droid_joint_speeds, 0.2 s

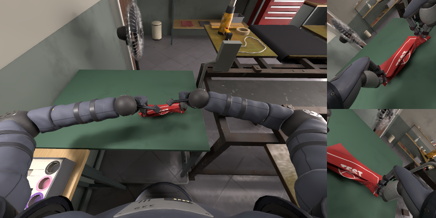R joints 64 39 -81 113 31 -74 69, 541 -100 43, 7 0 -100, 99 14 6, 0, tips 18 33 124, 22 48 125, 7 48 126, -12 47 122, -28 49 109. L joints 64 41 -82 121 30 -79 74, 499 99 54, 6 0 -100, -99 14 -6, 0, tips 16 -41 125, 22 -53 126, 4 -49 125, -12 -47 122, -27 -49 110. Torso joints 692. Base. Head 0 52. Camera 126 0 556, 62 0 -79, 0 -100 0

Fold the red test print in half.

[0.00, 0.07, -0.14, 0.19, -0.03, -0.06, 0.17, 1.00, 0.000, 0.000, 0.000, 0.000, 0.000, 0.000, 0.000, 0.000, 0.000, 0.000, 0.000, 0.000, 0.000, 0.000, 0.000, -0.05, 0.06, -0.17, 0.22, -0.11, -0.06, 0.21, 1.00, 0.000, 0.000, 0.000, 0.000, 0.000, 0.000, 0.000, 0.000, 0.000, 0.000, 0.000, 0.000, 0.000, 0.000, 0.000, -0.001, 0.000, 0.000, 0.00, 0.00, 0.00]
